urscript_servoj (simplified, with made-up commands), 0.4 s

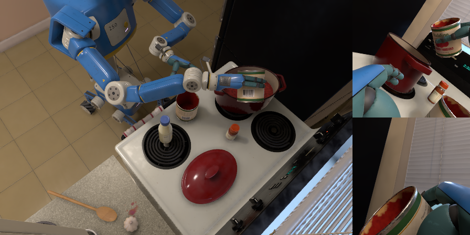R joints 70 31 -30 68 -140 27 -131, 833 -34 256, 59 65 -49, 71 -12 70, 93, tips 14 -9 124, 22 101 125, 4 99 126. L joints 47 25 -54 122 -16 -82 146, 573 -75 90, 64 -74 -22, -76 -65 0, 96, tips 15 33 108, 21 -127 109, 4 -128 111. Torso joints 493. Base. Camera 882 -647 1048, -23 38 -90, 83 56 2
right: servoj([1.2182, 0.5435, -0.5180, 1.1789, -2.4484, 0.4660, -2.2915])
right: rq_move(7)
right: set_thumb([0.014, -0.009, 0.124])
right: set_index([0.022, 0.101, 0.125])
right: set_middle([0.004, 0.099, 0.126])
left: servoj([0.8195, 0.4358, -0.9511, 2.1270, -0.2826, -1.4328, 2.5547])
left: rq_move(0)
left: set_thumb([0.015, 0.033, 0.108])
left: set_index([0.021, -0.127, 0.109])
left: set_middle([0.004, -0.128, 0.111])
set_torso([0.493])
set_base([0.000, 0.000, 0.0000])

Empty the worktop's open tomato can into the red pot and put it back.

right: servoj([1.0390, 0.7100, -0.2755, 1.5665, -2.3432, 0.8209, -1.9539])
right: rq_move(46)
right: set_thumb([0.016, 0.024, 0.127])
right: set_index([0.021, 0.082, 0.128])
right: set_middle([0.004, 0.085, 0.125])
left: servoj([0.8187, 0.4359, -0.9518, 2.1265, -0.2837, -1.4324, 2.5554])
left: rq_move(1)
left: set_thumb([0.015, 0.033, 0.109])
left: set_index([0.021, -0.126, 0.110])
